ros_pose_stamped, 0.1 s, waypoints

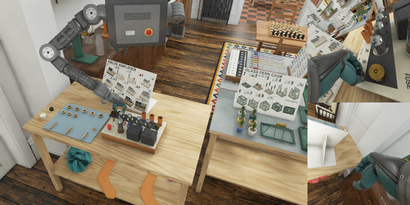R 378 76 1054, 0 -1 -100, -17 99 -1, 34, tips 15 22 125, 24 72 126, 7 71 126, -10 40 66. L -172 140 893, -1 0 -100, -13 99 0, 18, tips 17 -30 124, 25 -62 125, 5 -63 125, -10 -43 56. Base. Camera -1348 141 1936, 76 -15 -63, -17 -98 3
right_pose: {position: {x: 0.3778, y: 0.0761, z: 1.0541}, orientation: {x: 0.086, y: -0.996, z: 0.004, w: 0.000}}
right_gripper: {position: 0.0340}
right_thumb: {thumb_x: 0.0147, thumb_y: 0.0225, thumb_z: 0.1245}
right_index: {index_x: 0.0239, index_y: 0.0716, index_z: 0.1258}
right_middle: {middle_x: 0.0065, middle_y: 0.0714, middle_z: 0.1256}
right_ring: {ring_x: -0.0098, ring_y: 0.0401, ring_z: 0.0655}
left_pose: {position: {x: -0.1716, y: 0.1402, z: 0.8931}, orientation: {x: 0.064, y: -0.998, z: -0.001, w: 0.007}}
left_gripper: {position: 0.0181}
left_thumb: {thumb_x: 0.0169, thumb_y: -0.0296, thumb_z: 0.1243}
left_index: {index_x: 0.0246, index_y: -0.0623, index_z: 0.1254}
left_middle: {middle_x: 0.0054, middle_y: -0.0630, middle_z: 0.1252}
left_ring: {ring_x: -0.0105, ring_y: -0.0430, ring_z: 0.0555}
base: {forward: 0.0000, left: 0.0000, turn_left: 0.000}

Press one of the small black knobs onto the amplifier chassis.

right_pose: {position: {x: 0.3781, y: 0.0763, z: 1.0531}, orientation: {x: 0.088, y: -0.996, z: 0.005, w: 0.000}}
right_thumb: {thumb_x: 0.0143, thumb_y: 0.0219, thumb_z: 0.1245}
right_index: {index_x: 0.0238, index_y: 0.0718, index_z: 0.1257}
right_middle: {middle_x: 0.0066, middle_y: 0.0715, middle_z: 0.1256}
right_ring: {ring_x: -0.0098, ring_y: 0.0405, ring_z: 0.0645}
left_pose: {position: {x: -0.1715, y: 0.1405, z: 0.8929}, orientation: {x: 0.064, y: -0.998, z: -0.002, w: 0.009}}
left_gripper: {position: 0.0123}
left_thumb: {thumb_x: 0.0169, thumb_y: -0.0291, thumb_z: 0.1242}
left_index: {index_x: 0.0244, index_y: -0.0631, index_z: 0.1253}
left_middle: {middle_x: 0.0057, middle_y: -0.0639, middle_z: 0.1251}
left_ring: {ring_x: -0.0105, ring_y: -0.0430, ring_z: 0.0554}
